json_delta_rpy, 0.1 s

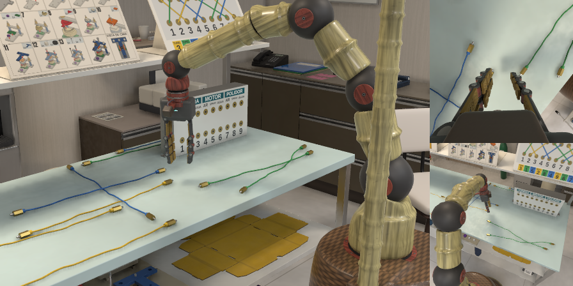R 628 115 911, 2 -6 -100, -90 -43 1, 44. Base. Camera -499 1280 1467, 62 -73 -30, -76 -65 0

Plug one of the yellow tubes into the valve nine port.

{"arm": {"position": {"x": 5.1, "y": 11.6, "z": -7.4}, "rotation": {"roll": -0.4, "pitch": -0.2, "yaw": -4.0}}}
